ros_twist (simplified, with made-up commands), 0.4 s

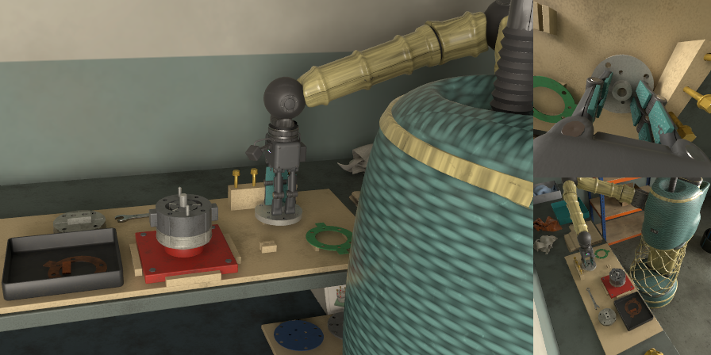R 640 -261 54, 1 0 -100, 89 -46 0, 42. Base. Camera -247 658 642, 66 -65 -38, -69 -72 3

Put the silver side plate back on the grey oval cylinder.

twist: {linear: {x: 0.000, y: -0.001, z: -0.002}, angular: {x: 0.00, y: 0.00, z: 0.00}}
gripper: {position: 0.002}
cmd_vel: {linear: {x: 0.000, y: 0.000}, angular: {z: 0.000}}
